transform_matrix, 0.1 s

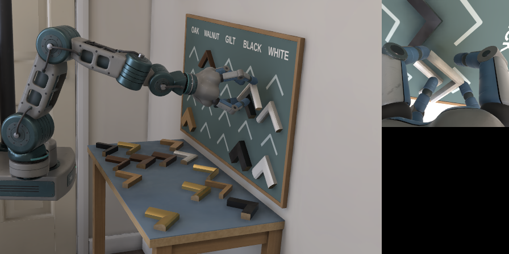R 683 -145 338, 94 31 -15, 32 -63 70, 84, tips 0 -50 157, 33 0 154, 0 53 158, -34 0 154. Base. Camera 406 -1628 641, 9 96 -27, 100 -7 5
matrix: -0.122 0.323 0.938 0.683 0.709 -0.633 0.311 -0.145 0.695 0.703 -0.152 0.338; gripper: 0.084; thumb: 0.000 -0.050 0.157; index: 0.033 0.000 0.154; middle: 0.000 0.053 0.158; ring: -0.034 0.000 0.154
base: 0.000 0.000 0.000

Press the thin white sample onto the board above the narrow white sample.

matrix: -0.194 0.240 0.951 0.711 0.684 -0.662 0.306 -0.173 0.703 0.710 -0.036 0.361; gripper: 0.070; thumb: 0.000 -0.038 0.155; middle: 0.000 0.033 0.154; ring: -0.033 0.000 0.154
